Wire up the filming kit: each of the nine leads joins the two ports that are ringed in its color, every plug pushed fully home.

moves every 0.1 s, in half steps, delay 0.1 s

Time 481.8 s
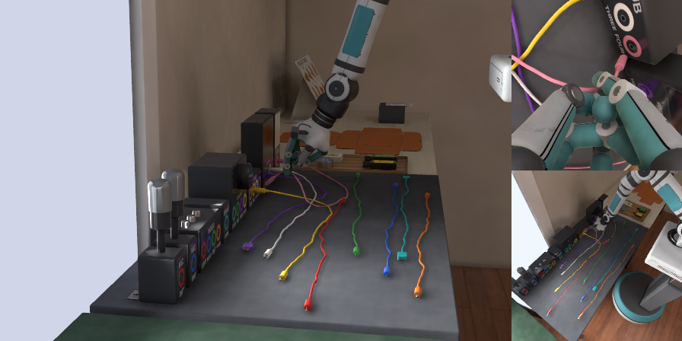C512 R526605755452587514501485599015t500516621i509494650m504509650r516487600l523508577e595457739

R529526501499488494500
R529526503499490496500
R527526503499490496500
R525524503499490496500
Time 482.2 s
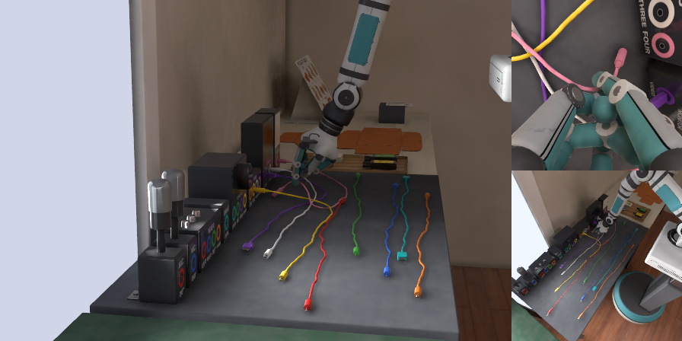C512 R531611755454588510493485599015t500516622i509494650m504509650r516488600l523508577e594459741

R523524506499490496500
R522524506499490496500
R519524505499490496500
R517522503499492496500
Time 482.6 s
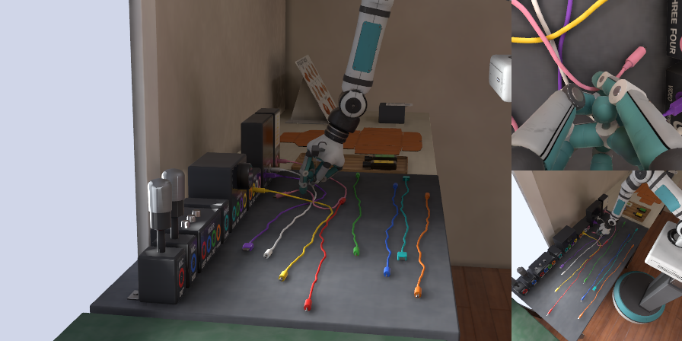C512 R536616756457590506485486598015t500516621i509494650m504509650r516487600l523508577e593462744

R511512502500494498500
hold
hold
R505486505500496498500
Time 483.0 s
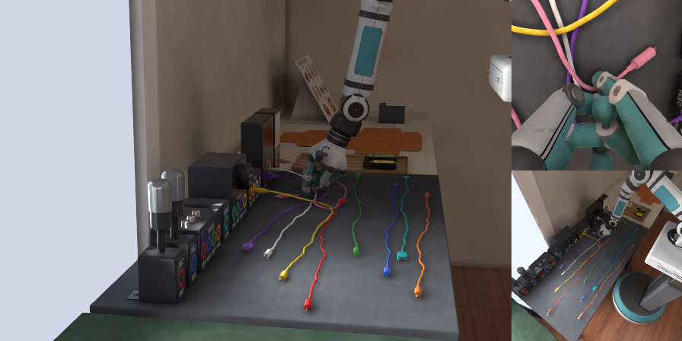C512 R537619756458590504481487597015t500516622i509494650m504509650r516487600l523508577e592465745

R509472513500494500500
R516470517498492500500
R526478518498490500500
R530486519500490500500
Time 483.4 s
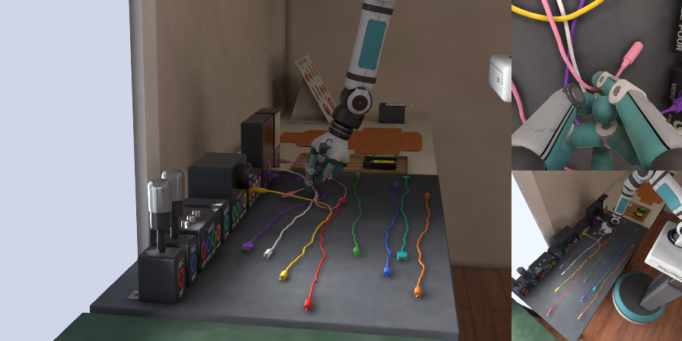C512 R540614759458591501475487596015t500516621i509494650m504509650r516487600l523508577e596460749

R532492518500490500500
R534494520500490500500
R534496520500490500500
R534498518500492500500
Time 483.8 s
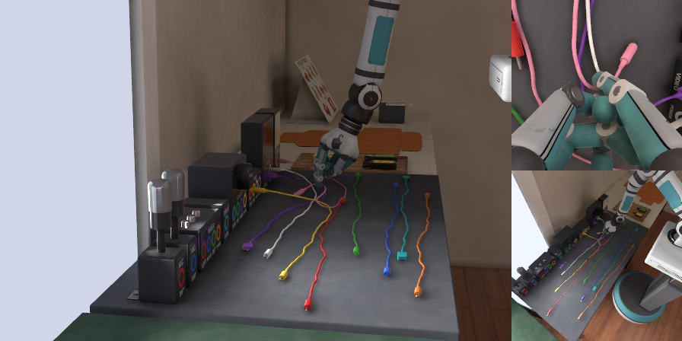C512 R546613762458591499469487594015t500516622i509494650m504509650r516487599l523508577e598458752

R530498517500492500500
R520498508
hold
hold
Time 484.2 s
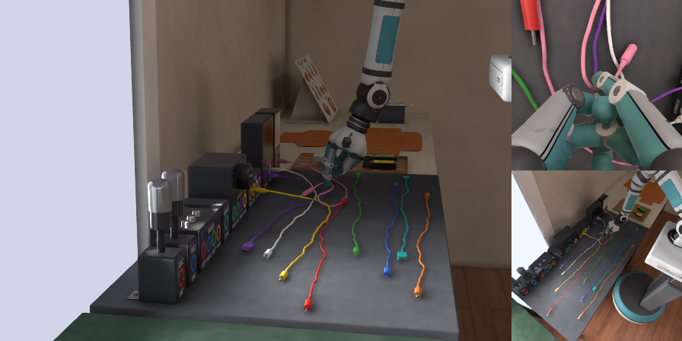C512 R551613765458591497465487593015t500516621i509494650m504509650r516487599l523508577e601457756

R500498500
hold
R504500501
R511504504500494500500
R518510507500490500500
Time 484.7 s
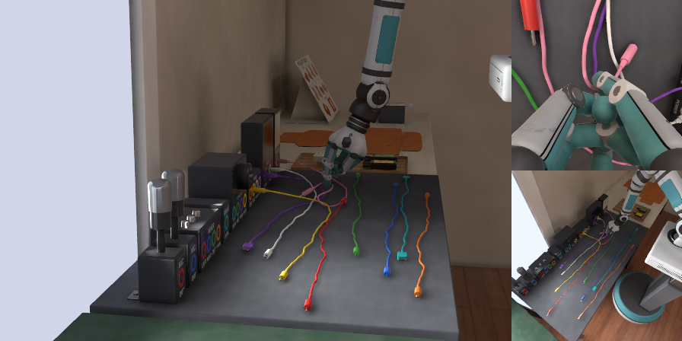C512 R551613765458591496464487593015t500516621i509494650m504509650r516487599l523508577e601458757

R518516509500492500500
R516520507500494500500
R511520506500494500500
R509518504500494500500
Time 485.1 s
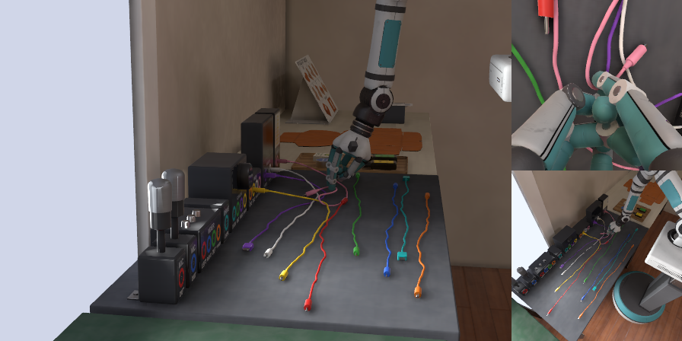C512 R554617767458591494459487590015t500516621i509494650m504509650r516487599l523508577e600461761

R506510501
hold
R504498499
hold
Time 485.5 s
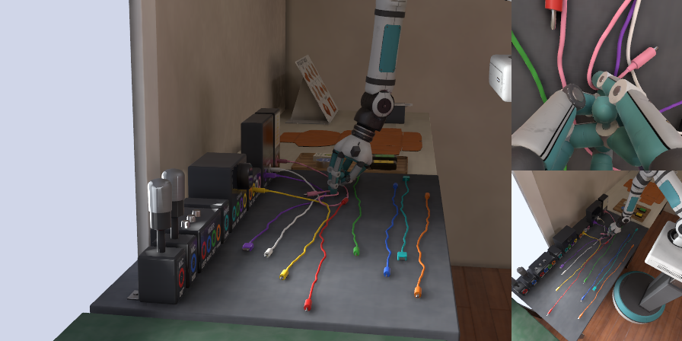C512 R555619767459591493457487589015t500516621i509494650m504509650r516487599l523508577e600462761

hold
hold
R498486500
R496472501
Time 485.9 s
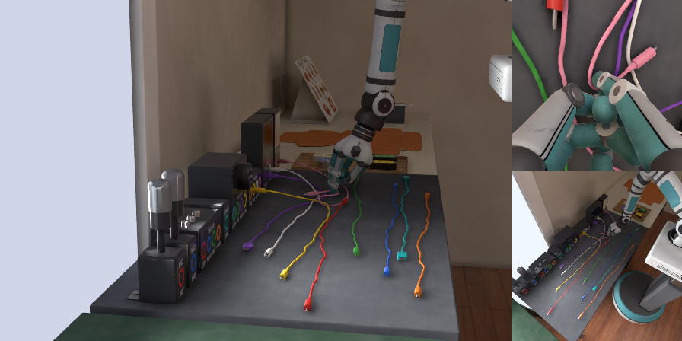C512 R555619767459591493457487589015t500516621i509494650m504509650r516487599l523508577e600462761

R496464501
R498466500
R504470501
R513476504
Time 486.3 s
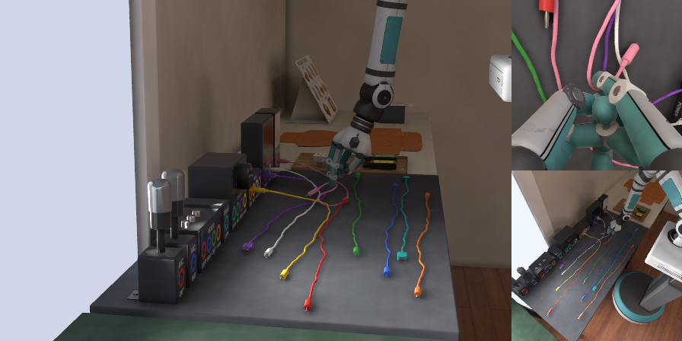C512 R554612767459591493457487589016t500517621i509494650m504509650r516487599l523508577e603456759

R521486504
R523494504
R515498503
hold
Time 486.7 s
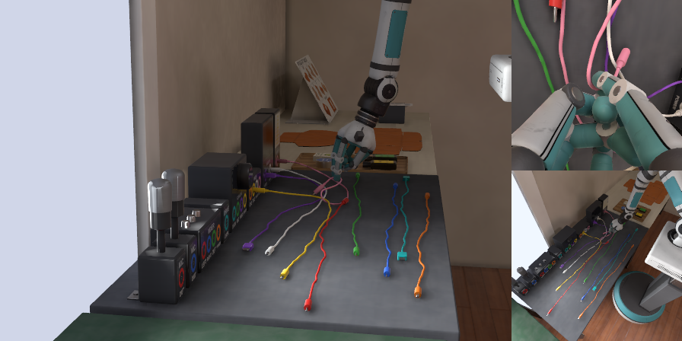C512 R558609768459591493457487589015t500516621i509494650m504509650r516487599l523508577e605453760

hold
R502498500
R504500499
R506510501500500498500
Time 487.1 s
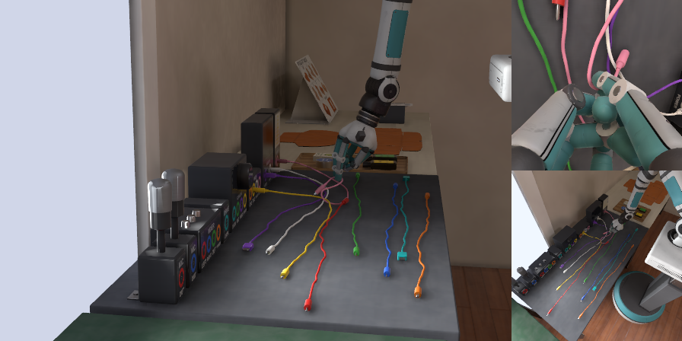C512 R558609768459591493457487589016t500517621i509494650m504509650r516487599l523508577e605454760

R511520502501500496500
R511524502501500494500
R510526500
R508526500502500498500
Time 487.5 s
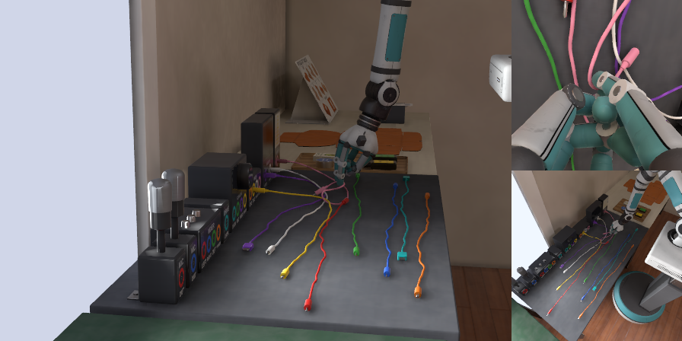C512 R560614768462592493456488589016t500517620i509494650m504509650r516487599l523508577e603457762

R509522502502500498500
R504512501
R502504500
R502500500
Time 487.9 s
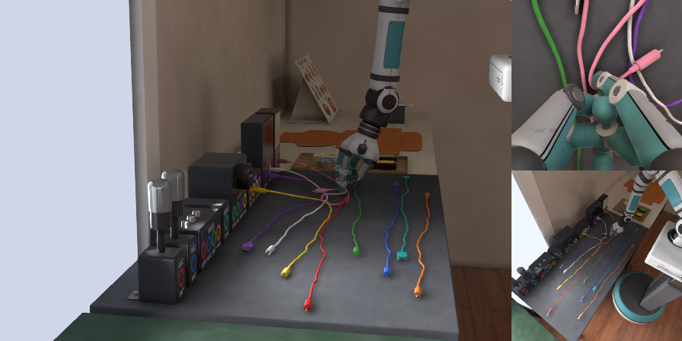C512 R561618768463593494456488589016t500517621i509494650m504509650r516487599l523508577e602460762

hold
Ri511500501m508507501
Ri511500502
Ri511500501m508507501
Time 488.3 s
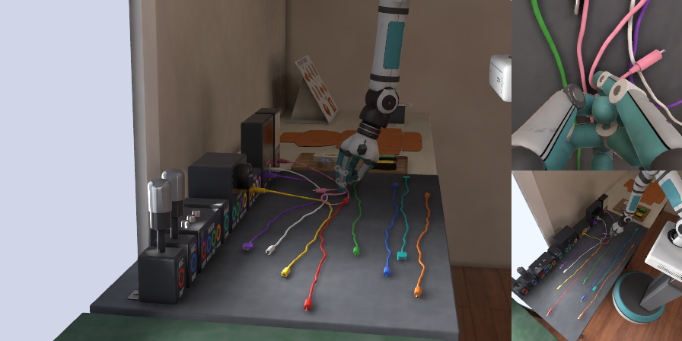C512 R561618768463593494456488589017t500517620i510494650m505510650r516487599l523508577e602460762

Ri510498500m507508500
Ri510497500m506507499
Ri506498499m503504499
Ri500500498m499499497
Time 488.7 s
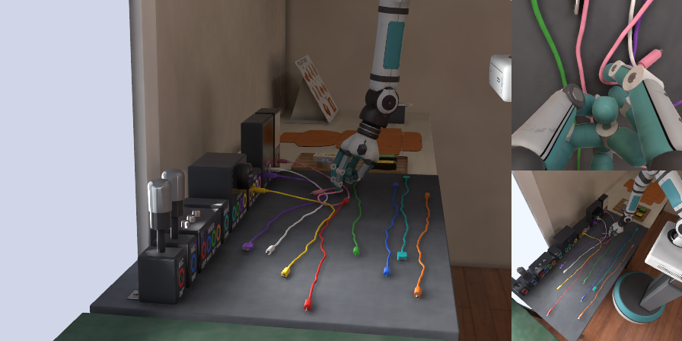C512 R561618768463593494456488589025t500517621i523493651m514519650r517487599l523508576e602460762

Ri497501497
Ri496501496
hold
hold
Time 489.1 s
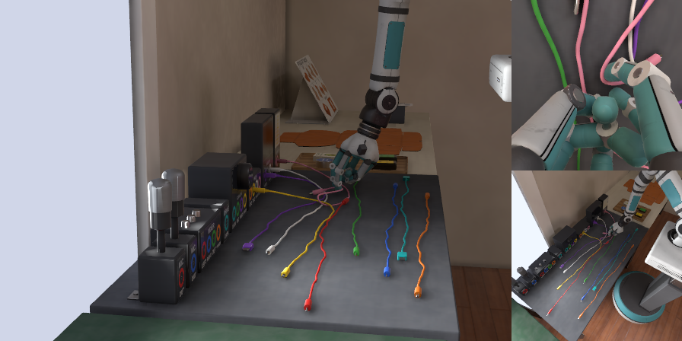C512 R561618768463593494456488589024t500517620i522493647m513518647r516487599l523508576e602460762

hold
hold
Ri490503500m494492500
hold
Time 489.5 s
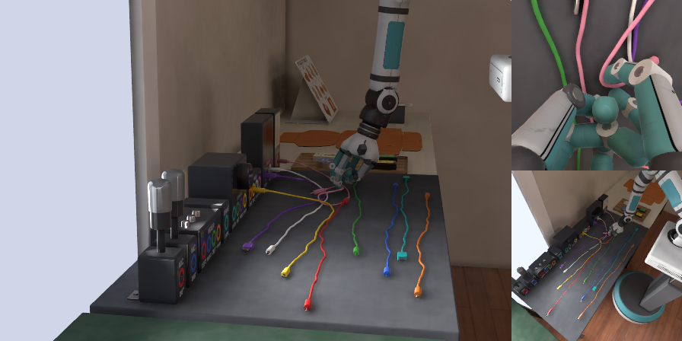C512 R561618768463593494456488589024t500517620i522493647m513518647r517487598l523508576e602460762

Ri490503500m494492500
Ri491503499m495493499
Ri494503499
hold
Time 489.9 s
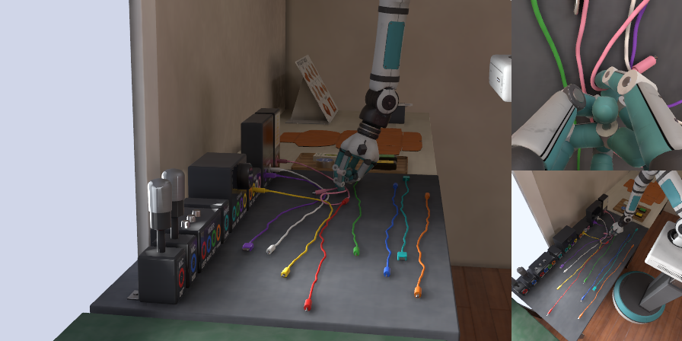C512 R561618768463593494456488589018t500517620i511494648m505511648r517487598l523508576e602460762

hold
hold
hold
hold
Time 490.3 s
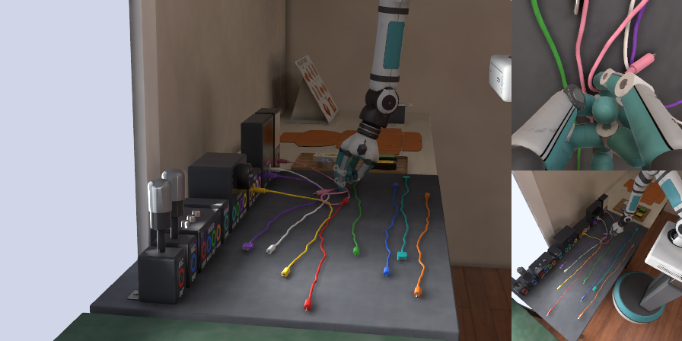C512 R561618768463593494456488589017t500517619i510494648m505510648r517487598l523508576e602460762

R500486500499500504500
R498472498499500506500
R500468500500500508500
R504470501498500509500
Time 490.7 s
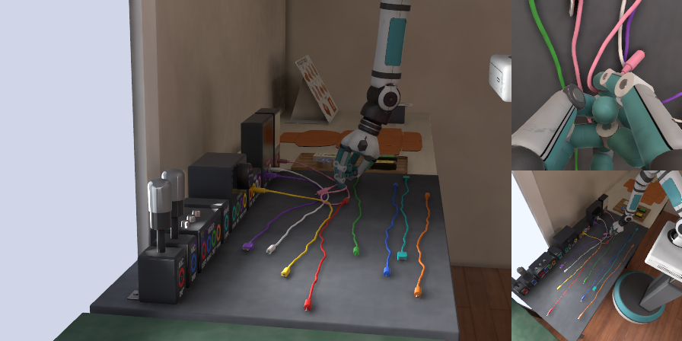C512 R560614768459591494457487589017t500517620i510494648m505510648r517487598l523508576e604457762

R515482501499500506500
R519492503
R517506503500500498500
R509516502501500494500
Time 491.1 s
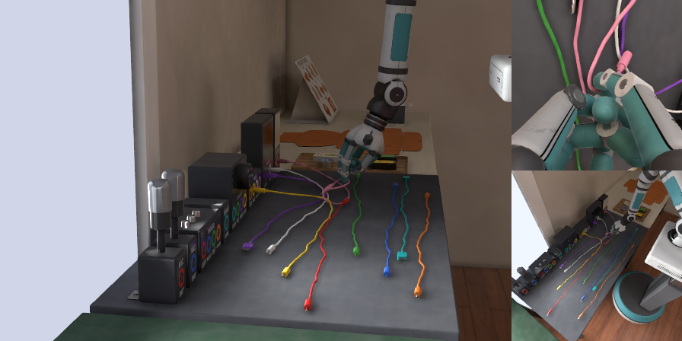C512 R563612769457590493457487589017t500518619i510494648m505510648r517487598l523508576e606455763

R504520501501500494500
R502518500501500494500
R502518500501500494500
R500516500
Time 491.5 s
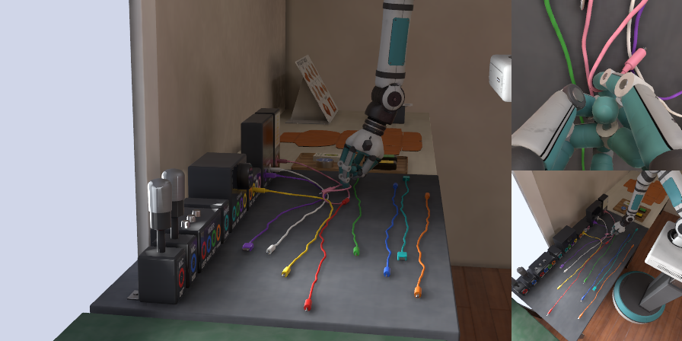C512 R564616769462592494457488589017t500518620i510494648m505510648r517487598l523508576e604458764

R500508500502500498500
hold
hold
hold
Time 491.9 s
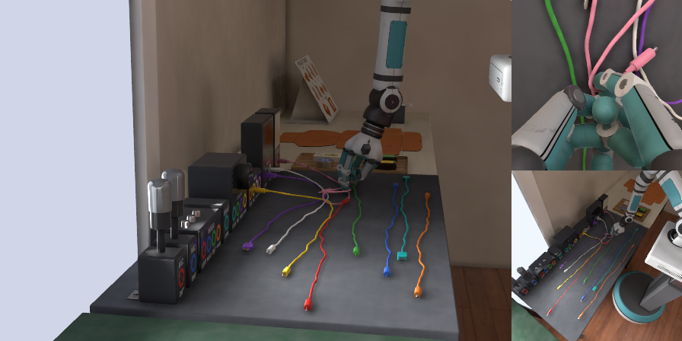C512 R563618769463593494456488589018t500518619i510494648m505510648r517487598l523508576e603460763

R502500500i511499501m508507501
hold
Ri510499500m508507500
Ri505499498m504505498
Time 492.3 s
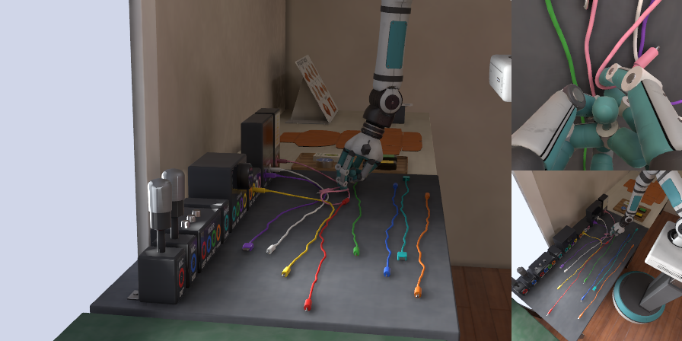C512 R563618769463593494456488589022t500518619i518494648m511515648r517487598l523508576e603460763

R502498500m502502498
Ri501500499
hold
hold
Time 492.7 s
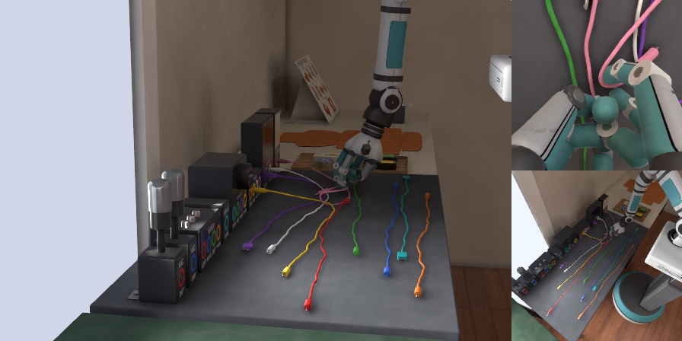C512 R563618769463593494456488589025t500518620i521493646m513518646r517487598l523508576e603460763

hold
R497500494500504500500
R494502489500508500500
R493502487500512500500
R494502489500512500500
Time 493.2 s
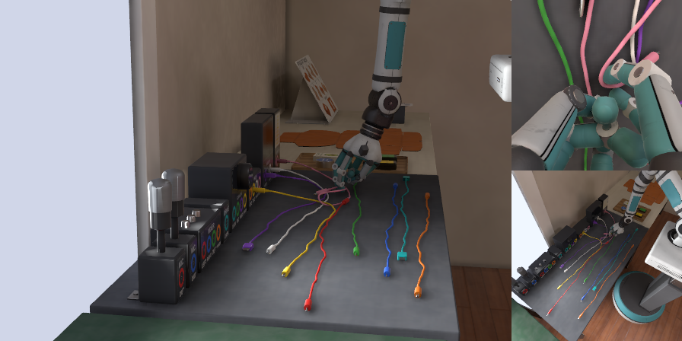C512 R562619767463593496461488592025t500518619i521493646m513518646r517487598l523508576e601460761

hold
hold
hold
Ri494502500m496495500
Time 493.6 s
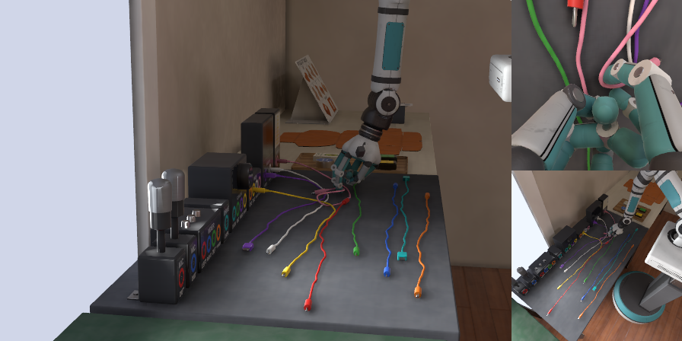C512 R562619766463593497464488592025t500518619i521493646m513518646r517487598l523508576e600460760

hold
hold
hold
hold
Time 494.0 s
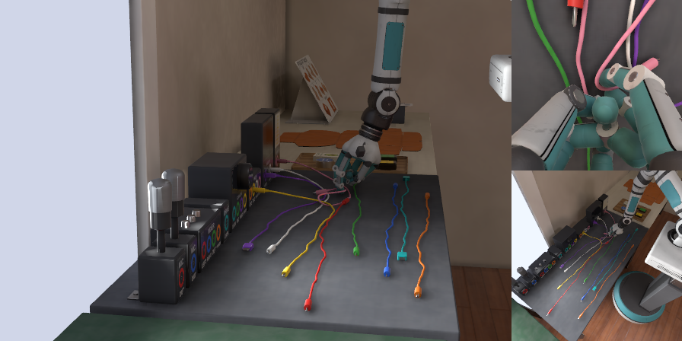C512 R562619766463593497464488592022t500518619i516495647m510514647r517487598l523508576e600460760

hold
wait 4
Ri496502500m497496500
hold
hold
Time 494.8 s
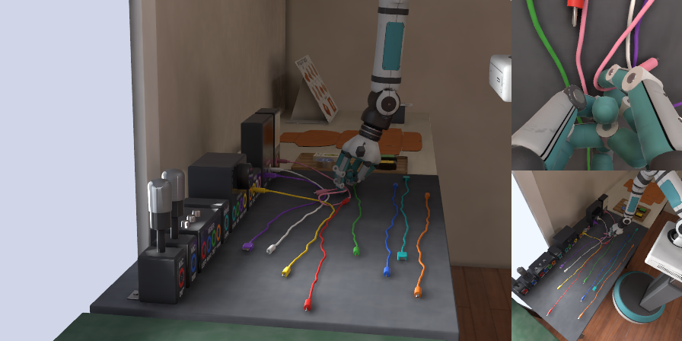C512 R562619766463593497464488592021t500518619i514495647m509513647r517487598l523508576e600460760

Rm499497499
hold
hold
hold
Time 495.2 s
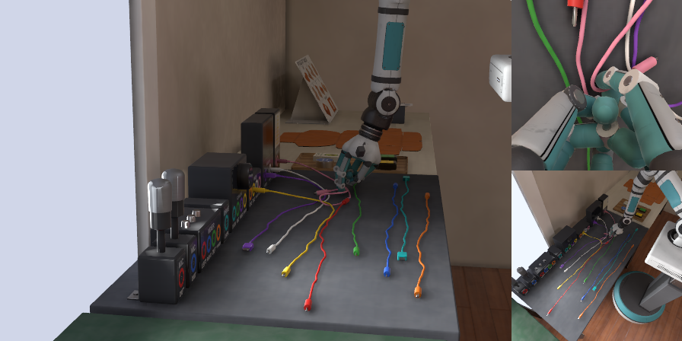C512 R562619766463593497464488592020t500518619i513495647m508512648r517487598l523508576e600460760

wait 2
R491488498498508502500
R481478495499516504500
R472472493501522504500
R470470491500526502500
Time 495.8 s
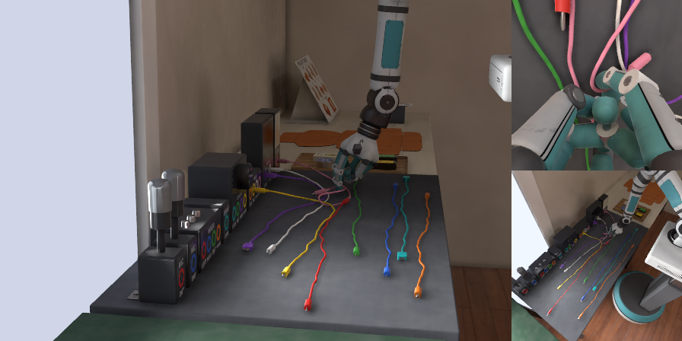C512 R559617766461592499469488595020t500518619i512495647m508512647r517487598l523508576e601459758

R468474490500530502500
R467480488500534502500
R467484486500536502500
R467486486500536502500
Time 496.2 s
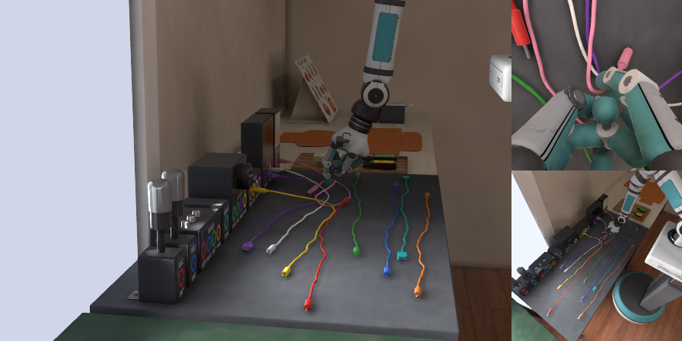C512 R551611764461592509495488599020t500518619i512495647m507512647r517487598l523508576e599455748

R471488487500534502500
R475492488500532500500
R476492490500530500500
R478494492500528500500
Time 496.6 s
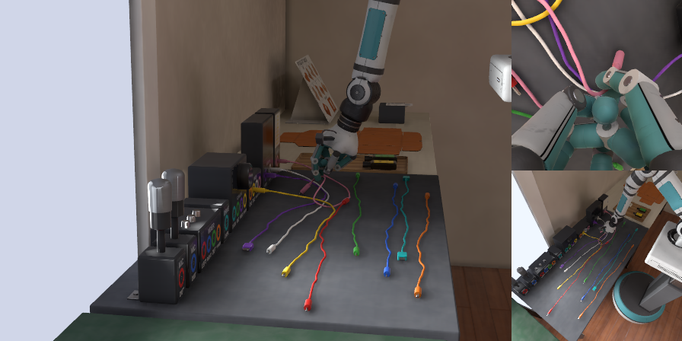C512 R545609761464592519519488597020t500518618i512495647m507512647r517487598l523508576e597455741

R480494492500528500500
R480494490500528500500
R477494488500528500500
R479494488500528500500
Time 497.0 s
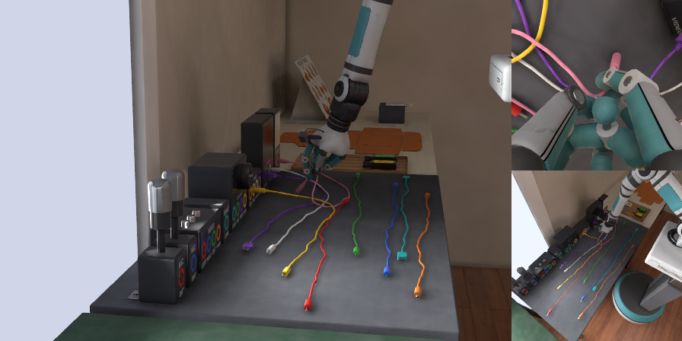C512 R540608759469592526539487591020t500518619i512495647m507512647r517487598l523508576e595456736

R479494486500530500500
R479494484500532500500
R478494480498534500500
R477496476498538498500
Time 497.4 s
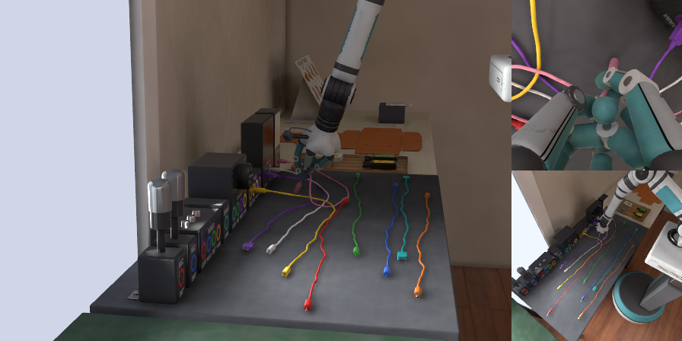C512 R535608756475592531556487582020t500518618i512495647m507512647r517486598l523508576e594457732

R478496470496538499500
R481498463496538499500
R484498460496536499500
R488500459494534499500
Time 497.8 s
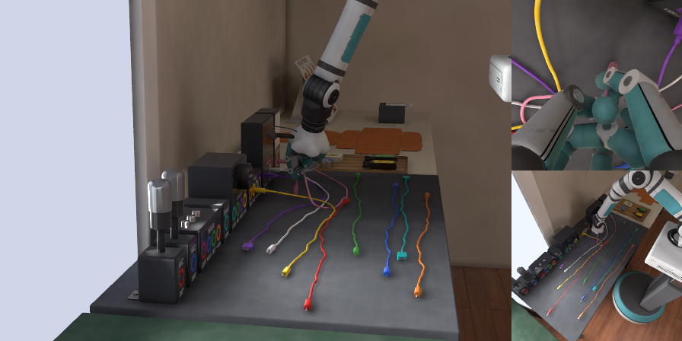C512 R530607750485593535576488564020t500518619i512495647m507512647r517486597l523508576e591461726

R490498467494530499500
R493500475496522499500
R497498486498512498500
R501498496
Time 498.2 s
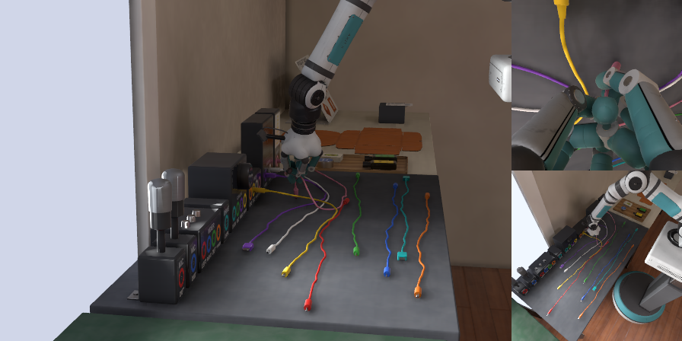C512 R528608741494594534589489545020t500519618i512495647m507512647r517487598l523508576e589465722

hold
hold
R499486506500494502500
R496474511500488502500
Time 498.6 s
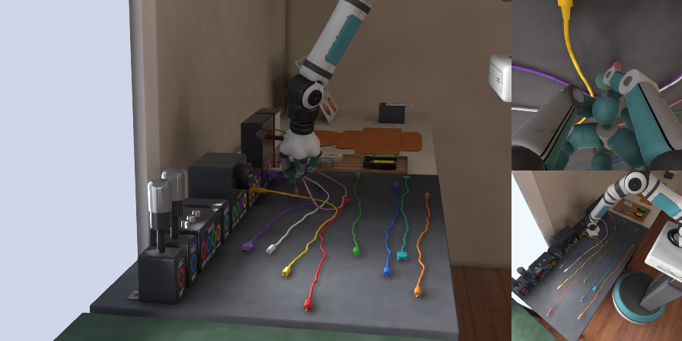C512 R528607741495594534589489545020t500518619i512495647m507512647r517486597l523508576e589465722

R493472516500482500500
R493480516500478500500
R490488512500478500500
R493496505500484500500
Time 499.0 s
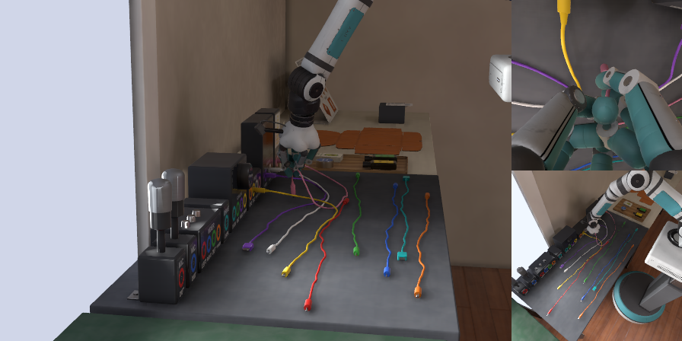C512 R526603743490594533583489555020t500519618i512495647m507512647r517486597l523508576e591461723

R501510494498492500500
R511520484496496499500
R514524479496500499500
R514524479496500499500
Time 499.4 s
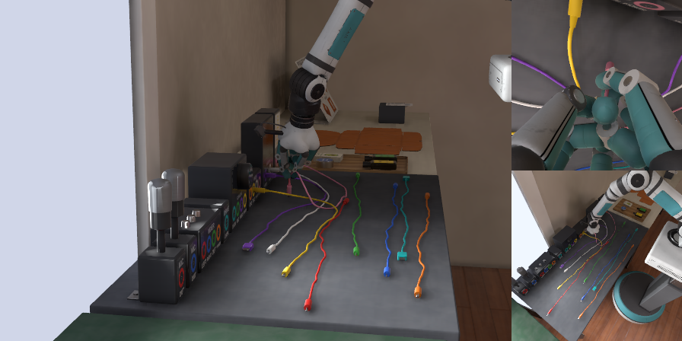C512 R525605742488594531578490562020t500519618i512495647m507512647r517486597l523508576e591461723

R514524479496500499500
R513524481496500499500
R511522484
R512520486498500498500
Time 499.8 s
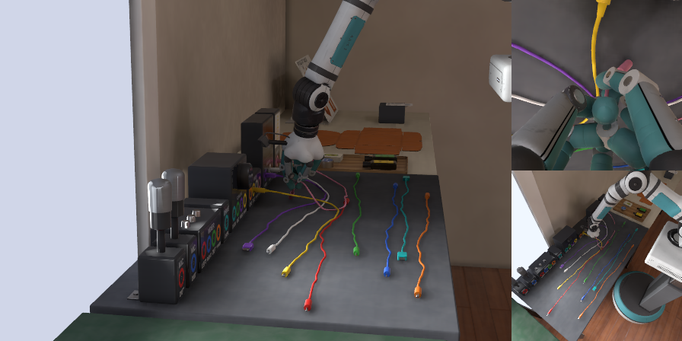C512 R528611737489595528578491562020t500519619i512495647m507512647r517486597l523508576e589465721

R512520486496500499500
R508518486
R505510493
R504504499
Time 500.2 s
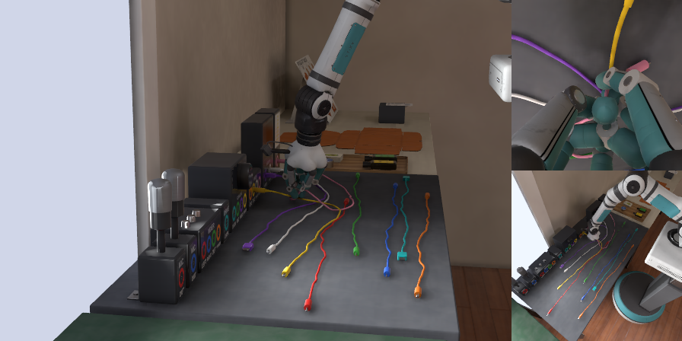C512 R530616734490596526578491562020t500519618i512495647m507512647r517486597l523508576e588468720

hold
hold
hold
Ri510497500m507508500
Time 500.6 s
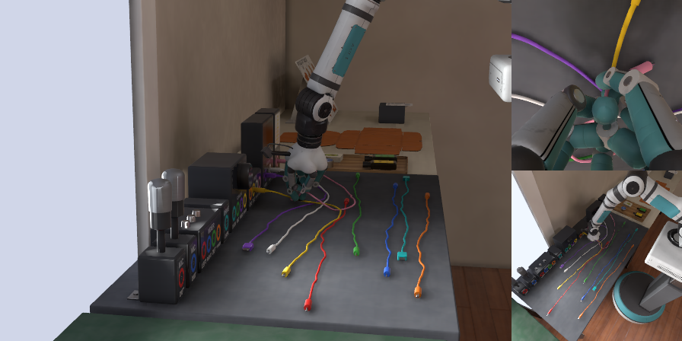C512 R530616734490596526578491562020t500519619i512495647m507512647r517486597l523508575e588468720

hold
Ri509498500m506507500
Ri505499500m503504500
hold
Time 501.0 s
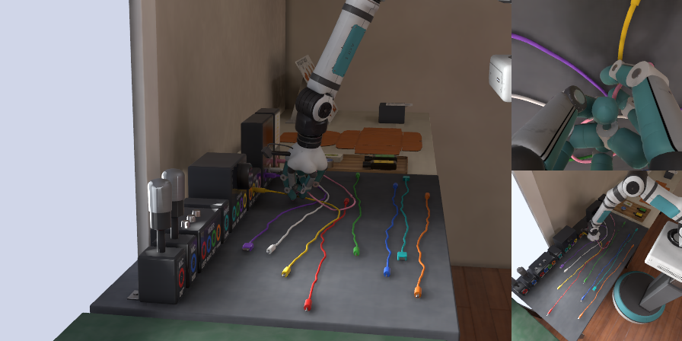C512 R530616734490596526578491562026t500519618i521493647m514519647r517486597l523508576e588468720

hold
hold
hold
hold
